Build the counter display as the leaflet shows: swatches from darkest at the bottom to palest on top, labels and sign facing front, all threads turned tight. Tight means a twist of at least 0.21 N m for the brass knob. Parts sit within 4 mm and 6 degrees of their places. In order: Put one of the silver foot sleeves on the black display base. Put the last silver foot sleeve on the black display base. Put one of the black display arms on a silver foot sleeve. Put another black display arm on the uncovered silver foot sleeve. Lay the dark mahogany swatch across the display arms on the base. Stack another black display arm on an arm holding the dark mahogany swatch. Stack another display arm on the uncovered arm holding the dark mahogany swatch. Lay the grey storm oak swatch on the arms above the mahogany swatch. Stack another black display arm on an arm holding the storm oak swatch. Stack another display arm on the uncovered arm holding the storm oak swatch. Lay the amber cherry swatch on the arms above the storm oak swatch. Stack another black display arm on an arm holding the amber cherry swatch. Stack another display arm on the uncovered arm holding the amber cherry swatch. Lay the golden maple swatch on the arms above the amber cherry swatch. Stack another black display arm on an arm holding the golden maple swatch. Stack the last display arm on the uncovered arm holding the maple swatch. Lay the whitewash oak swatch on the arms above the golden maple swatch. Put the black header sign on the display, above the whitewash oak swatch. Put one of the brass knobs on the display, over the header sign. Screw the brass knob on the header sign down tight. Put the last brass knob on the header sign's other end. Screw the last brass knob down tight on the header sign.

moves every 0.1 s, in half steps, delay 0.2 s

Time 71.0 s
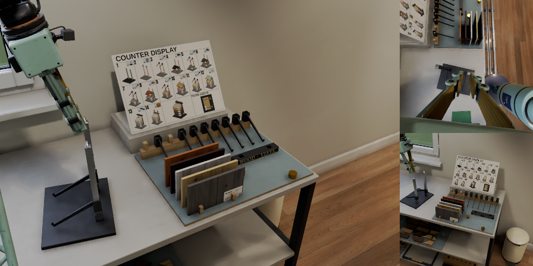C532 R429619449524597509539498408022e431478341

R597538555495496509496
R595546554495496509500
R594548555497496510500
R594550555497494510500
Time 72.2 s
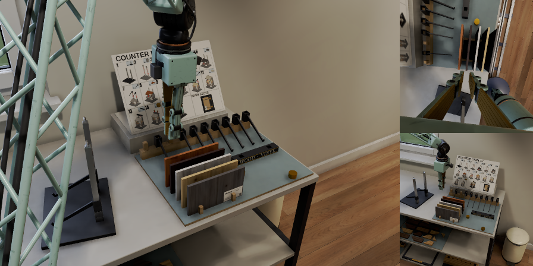C532 R486644481496600496549499413018e460495387

R570560540499498504500
R552556528500498503500
R532548517
R514536508503500500500
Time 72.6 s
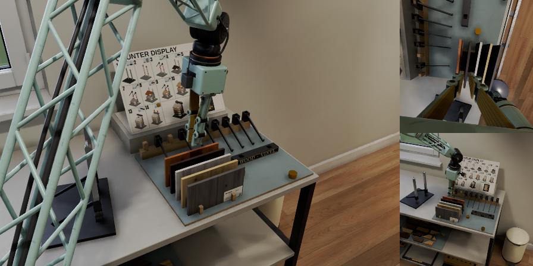C532 R502656490490599493551499414018e473507402

R503522502
R501510498
hold
R500500500
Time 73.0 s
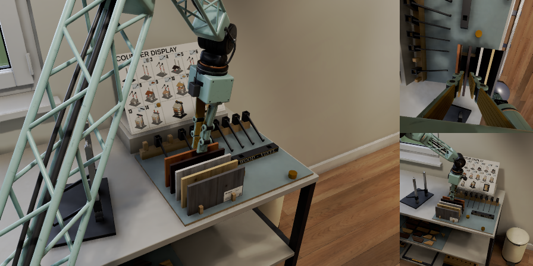C532 R504662492489599493551500414018e477512407

hold
hold
hold
R498520499
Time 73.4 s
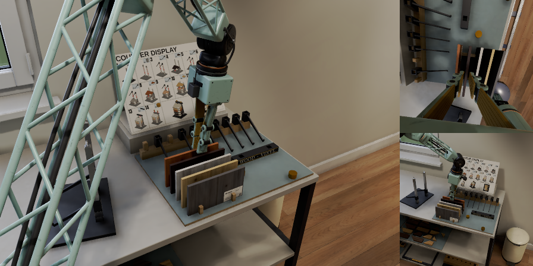C532 R504662492489599494551500414018e477512407

R497540498
R494552498
R494546498
R495538496
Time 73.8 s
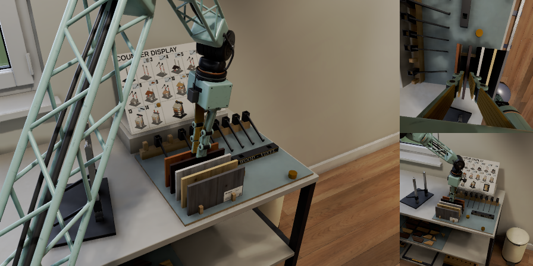C532 R504668491489599494551500414018e478513408

R497528498
R498512499501500498500
R500504500
hold
